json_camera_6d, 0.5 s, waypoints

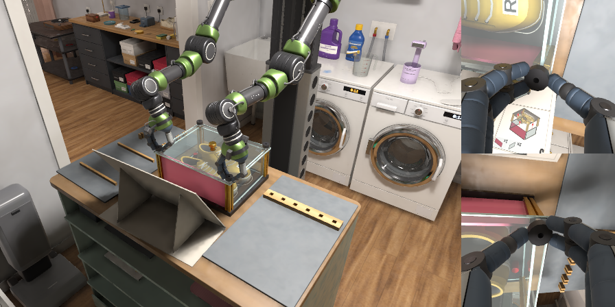R -271 -25 1339, -17 78 60, -91 -36 22, 19, tips 0 -18 144, 12 17 146, -12 19 146. L -3 76 1186, -15 76 63, 82 45 -35, 18, tips 0 18 145, 12 -18 147, -12 -16 147. Base. Camera 1748, 0 -83 -55
{"right": {"position": [-0.271, -0.025, 1.339], "rotation": [-0.386, 0.513, -0.767, -0.907, -0.361, 0.215], "gripper": 0.019, "thumb": [0.000, -0.018, 0.144], "index": [0.012, 0.017, 0.146], "middle": [-0.012, 0.019, 0.146]}, "left": {"position": [-0.003, 0.076, 1.186], "rotation": [0.547, -0.471, 0.692, 0.824, 0.449, -0.346], "gripper": 0.018, "thumb": [0.000, 0.018, 0.145], "index": [0.012, -0.018, 0.147], "middle": [-0.012, -0.016, 0.147]}, "base": [0.000, 0.000, 0.000]}

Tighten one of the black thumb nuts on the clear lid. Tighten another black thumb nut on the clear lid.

{"right": {"position": [-0.274, -0.025, 1.338], "rotation": [-0.999, 0.027, -0.035, -0.044, -0.692, 0.721], "gripper": 0.004, "thumb": [0.000, -0.009, 0.141], "index": [0.012, 0.012, 0.144], "middle": [-0.012, 0.011, 0.144]}, "left": {"position": [-0.006, 0.076, 1.184], "rotation": [0.990, 0.078, -0.120, -0.141, 0.685, -0.714], "gripper": 0.003, "thumb": [0.000, 0.010, 0.141], "index": [0.012, -0.011, 0.144], "middle": [-0.012, -0.009, 0.144]}, "base": [0.000, 0.000, 0.000]}
